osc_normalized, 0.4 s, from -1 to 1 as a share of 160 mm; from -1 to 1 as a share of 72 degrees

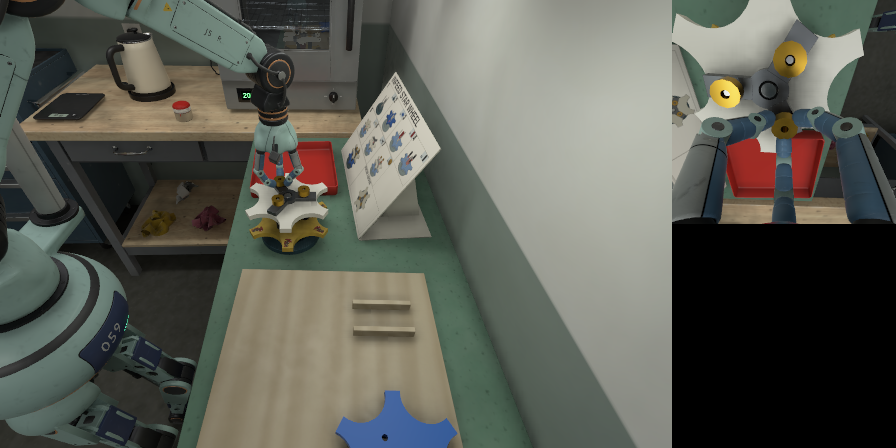R 418 299 148, 0 -1 -100, -92 40 0, 22, tips 0 -19 145, 17 9 146, -16 9 145. Base. Camera 539 -347 631, 2 72 -70, 100 0 3

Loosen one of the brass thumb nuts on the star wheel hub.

[0.001, 0.001, 0.002, -0.002, 0.004, 0.396, 0.59, 0.000, -0.102, 0.036, 0.112, 0.060, 0.047, -0.114, 0.064, 0.049, 0.000, 0.000, 0.000]
